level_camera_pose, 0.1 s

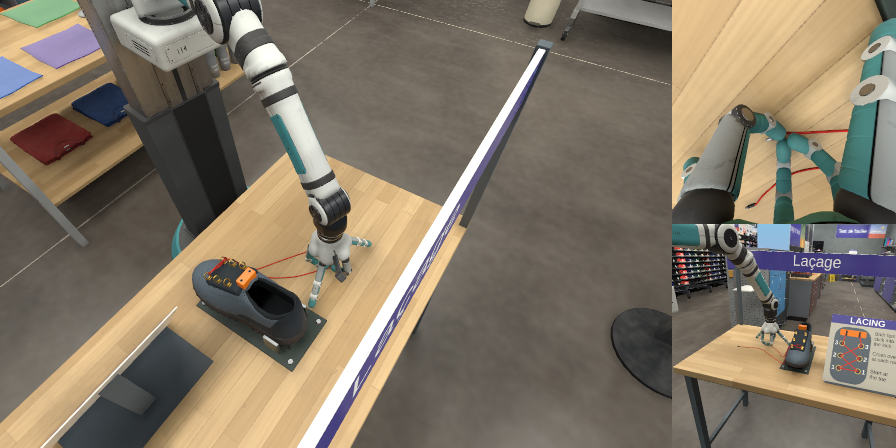R -13 847 504, 0 100 0, -77 0 64, 6, tips 0 -10 133, 113 -36 129, 7 9 133, -7 9 133, -113 -36 129. Base. Camera 849, 0 80 61, 100 0 0
R497712376500600500423500564006t500500500i500500500m500500500r500500500l500500500 B500500500

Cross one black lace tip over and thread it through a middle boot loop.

R497712376500600500423500564000t500505500i499499500m497496500r504496500l499500500
